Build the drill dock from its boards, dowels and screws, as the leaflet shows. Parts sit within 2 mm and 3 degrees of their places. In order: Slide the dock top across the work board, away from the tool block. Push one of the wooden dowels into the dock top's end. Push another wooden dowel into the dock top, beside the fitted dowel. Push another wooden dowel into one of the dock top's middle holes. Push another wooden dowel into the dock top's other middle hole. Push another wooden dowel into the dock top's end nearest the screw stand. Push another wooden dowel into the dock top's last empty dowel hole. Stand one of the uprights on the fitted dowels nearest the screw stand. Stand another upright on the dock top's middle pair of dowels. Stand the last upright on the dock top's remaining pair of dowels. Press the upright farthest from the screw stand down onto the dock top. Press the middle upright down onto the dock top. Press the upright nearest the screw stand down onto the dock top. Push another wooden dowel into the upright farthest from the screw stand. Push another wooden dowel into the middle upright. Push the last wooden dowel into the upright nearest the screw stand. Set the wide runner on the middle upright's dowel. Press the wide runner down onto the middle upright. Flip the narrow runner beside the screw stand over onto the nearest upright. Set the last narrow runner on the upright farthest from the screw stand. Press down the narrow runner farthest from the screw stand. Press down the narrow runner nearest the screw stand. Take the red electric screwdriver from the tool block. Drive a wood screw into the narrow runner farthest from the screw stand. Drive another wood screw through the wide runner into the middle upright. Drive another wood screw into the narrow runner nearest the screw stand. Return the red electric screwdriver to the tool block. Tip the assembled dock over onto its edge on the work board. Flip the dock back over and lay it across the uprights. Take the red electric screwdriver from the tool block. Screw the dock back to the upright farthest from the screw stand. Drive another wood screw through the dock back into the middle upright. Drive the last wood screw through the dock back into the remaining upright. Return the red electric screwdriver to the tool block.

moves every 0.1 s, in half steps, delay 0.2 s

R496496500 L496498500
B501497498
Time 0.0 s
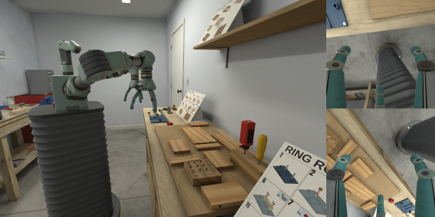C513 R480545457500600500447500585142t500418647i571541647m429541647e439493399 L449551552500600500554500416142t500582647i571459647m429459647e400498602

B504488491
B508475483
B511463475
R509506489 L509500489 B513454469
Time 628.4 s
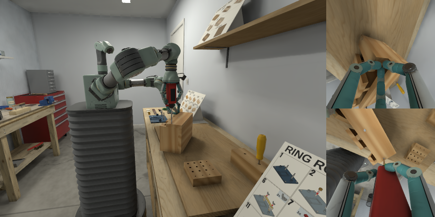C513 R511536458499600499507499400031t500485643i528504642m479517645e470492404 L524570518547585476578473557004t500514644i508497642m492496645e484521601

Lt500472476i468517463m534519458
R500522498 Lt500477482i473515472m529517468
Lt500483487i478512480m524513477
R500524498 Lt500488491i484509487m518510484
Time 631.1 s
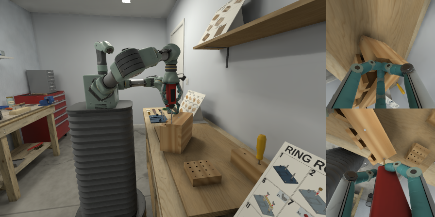C513 R510537459499600499508499400031t500485643i528503642m479518645e470492404 L524570518547585476578473557000t500507641i506499640m496498641e484521601

Lt500489492i483508487m517511485
Lt500494495i490504493m511507491
Lt500500499i497500499m504503497
Lt500505503i505496504m496499503
Lt500505503i506496504m495498503
hold
Lt500490495i491504494m512507491
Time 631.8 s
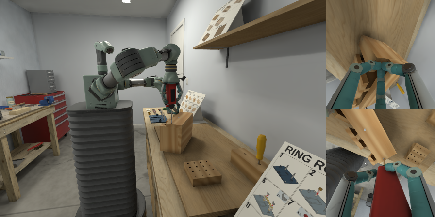C513 R510537459499600499508499400031t500485643i528503642m479518645e470492404 L524570518547585476578473557000t500510642i507498641m494497643e484521601

Lt500473483i473514476m531518471
Lt500464470i463520454m539522449
Lt500470474i467518461m535519457
Lt500475480i472516470m530517466
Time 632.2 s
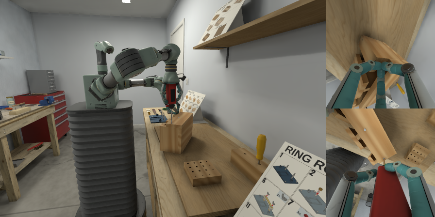C513 R510537459499600499508499400031t500485643i528503642m479518645e470492404 L524570518547585476578473557000t500508641i506499640m495498642e484521601

Lt500481485i477513478m525514475
Lt500487490i483510485m520511483
R500510498502504500500 L492482503t500492494i489506492m513507490
R498494502500502498500 L483458509t500498498i496502498m506503496
R496474504 L477426510t500504502i503498503m498499502
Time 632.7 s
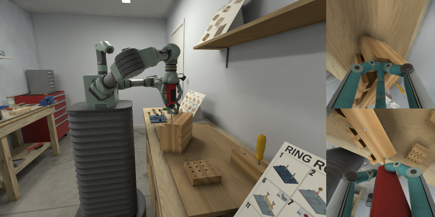C513 R510537459499600499508499400031t500485643i528503642m479518645e470492404 L524570518547585476578473557000t500508641i506499640m496498642e484521601

R494454504498500498500 L475402512t500506502i506496504m495497503
R494450506 L475384510t500504502
R492462505 L475378512t500491495i490506493m511506492
R492480503500500498500 L477388510t500473483i469517473m531518471
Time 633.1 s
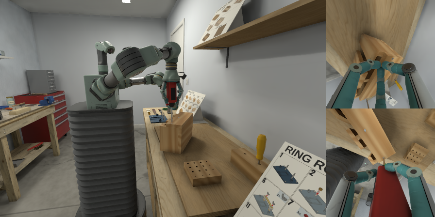C513 R511534458499600498508498400031t500485643i528503642m479517645e470491405 L522559520547585476578473557006t500513643i510496643m492496644e483515603

L483408509t500464470i460522452m539522450
L490438503t500470475i465519460m535520458
R500496502 Lt500476480i470516469m530517467
Lt500481486i475513478m525515476
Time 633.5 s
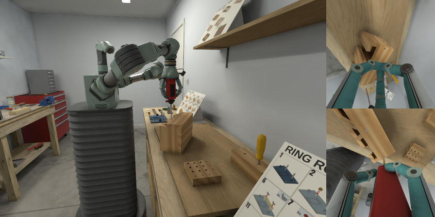C513 R510531459499600498508498400031t500485643i528503642m479517645e469488406 L519542521547585476578473557000t500506641i506499640m497497641e481503604

R498496504 Lt500487491i481509485m519512484
L496496504t500492494i488506491m512508490
L496496504t500498498i495502497m505504496
Lt500504502i502498502m498500502
